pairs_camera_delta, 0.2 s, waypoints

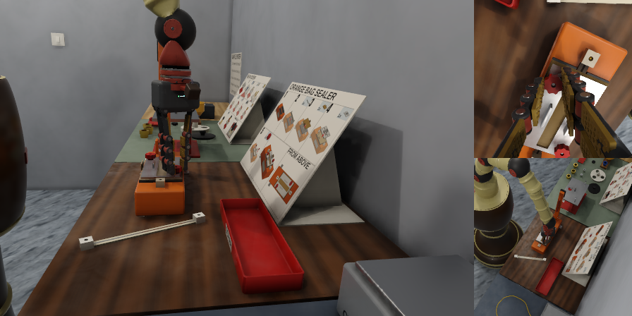R -136 10 732, -5 96 28, -81 13 -57, 23. Base. Camera 312, 5 -96 -28

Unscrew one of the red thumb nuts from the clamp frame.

position x=-1 y=+0 z=+0 rotation rx=+1.3 ry=-24.8 rz=-7.1 grip=-6
